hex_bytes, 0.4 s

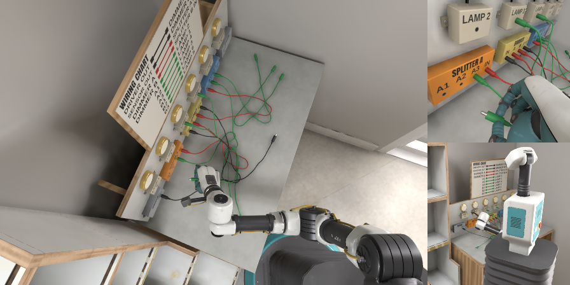R -130 1121 195, -41 91 7, 0 -8 100, 0, tips 17 35 106, 19 56 108, 6 45 63, -10 43 56, -22 42 51. Base. Camera 1985, -6 96 29, 100 6 0

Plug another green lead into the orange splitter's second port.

8C38F096E5B883BB25FFF7F67CC8267F3833824800800800800800800800800800800800800
